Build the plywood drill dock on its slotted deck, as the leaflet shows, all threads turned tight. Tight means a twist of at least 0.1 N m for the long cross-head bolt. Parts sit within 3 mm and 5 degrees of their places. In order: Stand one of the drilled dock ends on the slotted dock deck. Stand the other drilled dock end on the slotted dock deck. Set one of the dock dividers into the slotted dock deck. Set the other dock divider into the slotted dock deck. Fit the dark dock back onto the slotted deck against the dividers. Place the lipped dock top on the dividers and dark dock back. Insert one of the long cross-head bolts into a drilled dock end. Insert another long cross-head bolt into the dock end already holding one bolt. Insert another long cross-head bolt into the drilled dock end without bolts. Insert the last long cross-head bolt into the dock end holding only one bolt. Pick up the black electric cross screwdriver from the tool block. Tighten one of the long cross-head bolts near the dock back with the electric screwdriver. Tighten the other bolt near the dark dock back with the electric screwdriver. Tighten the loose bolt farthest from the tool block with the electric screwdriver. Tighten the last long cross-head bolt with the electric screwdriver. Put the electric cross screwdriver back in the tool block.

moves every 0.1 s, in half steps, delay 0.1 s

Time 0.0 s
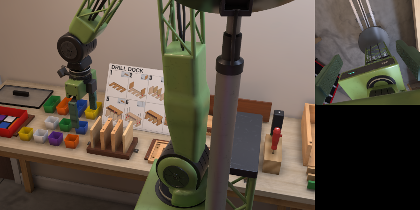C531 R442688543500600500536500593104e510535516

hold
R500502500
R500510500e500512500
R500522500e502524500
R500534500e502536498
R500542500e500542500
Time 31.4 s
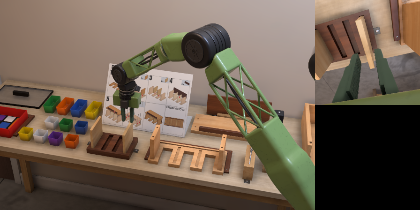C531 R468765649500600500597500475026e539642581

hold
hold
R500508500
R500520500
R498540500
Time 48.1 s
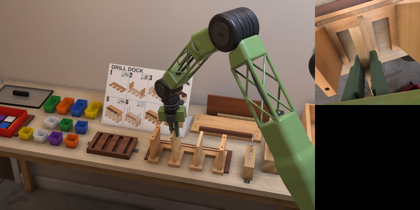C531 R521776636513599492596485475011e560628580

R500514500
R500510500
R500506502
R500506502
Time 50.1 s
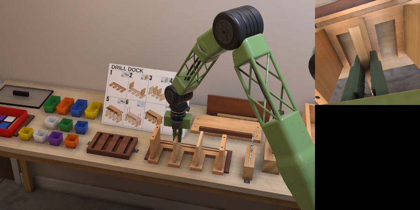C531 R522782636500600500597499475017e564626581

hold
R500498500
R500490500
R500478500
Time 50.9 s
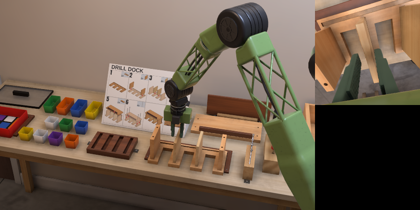C531 R522772636500600500597500475026e569620574

R500450500
R500470500
R500488500
hold
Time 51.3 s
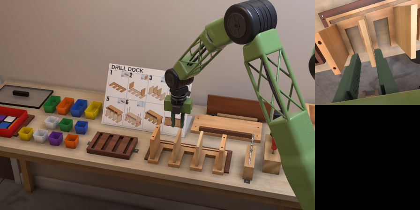C531 R522762636500600500597500475026e571617571

R500500500
hold
hold
hold
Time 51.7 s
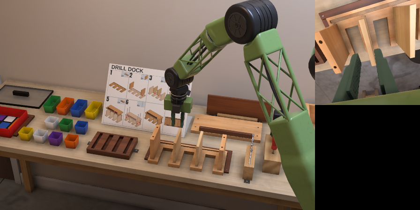C531 R522762636500600500597500475026e571617571

hold
B499499500
B494496498
B484489494
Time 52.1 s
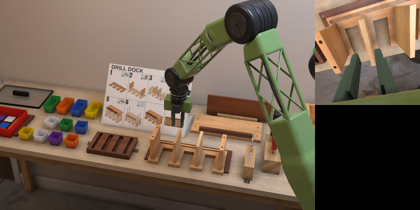C531 R522762636500600500597500475026e572617571

B473481490
B462474487
B455469485
B451465484
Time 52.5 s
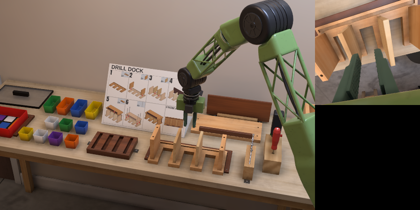C531 R542762635500600500596500472026e593617569

B450463483
B452464483
B457467484
B465471487
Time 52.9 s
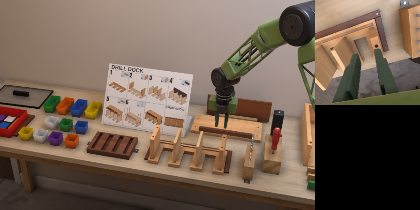C531 R576762634500600500594500467026e623617565

B474478490
B483486494
hold
hold
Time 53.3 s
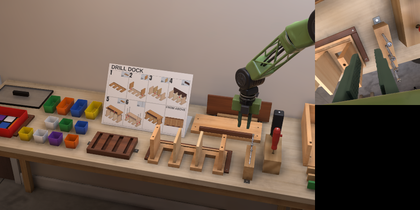C531 R594762634500600500593500464026e635617564

hold
hold
R502500500
hold
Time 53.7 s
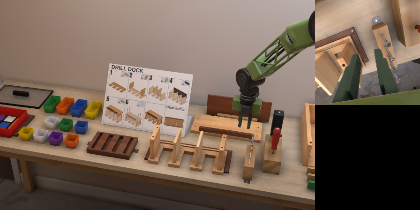C531 R593762634500600500593500464026e635617564

hold
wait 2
R501500506500496500500
R502500513500492500500
R503502525500486500500
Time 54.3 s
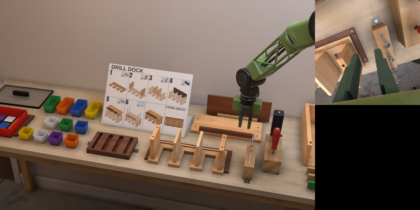C531 R593762634500600500594500466026e635617564

R505502538500478500500
R506502550500470500500
R506502558500464500500
R508502561500462500500
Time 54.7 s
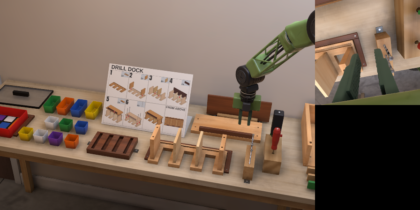C531 R594763642500600500598500481026e635620569

R508504563500462500500
R508502563500462500500
R508502563500462500500
R508504563502464500500
